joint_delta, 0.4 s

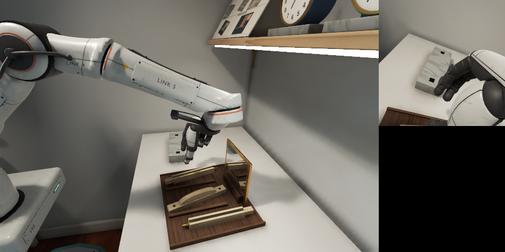R joints 7 43 71 -107 -98 116, 657 83 914, -26 13 -96, 19 98 9, 48, tips 21 32 176, 34 101 178, 9 101 178, -14 57 94, -30 55 85. Torso joints 465. Base. Camera 539 -476 1291, 20 88 -42, 97 -23 -2

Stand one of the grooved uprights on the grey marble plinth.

R471588377484325533501t500500500i500500500m500500500r500500500l500500500
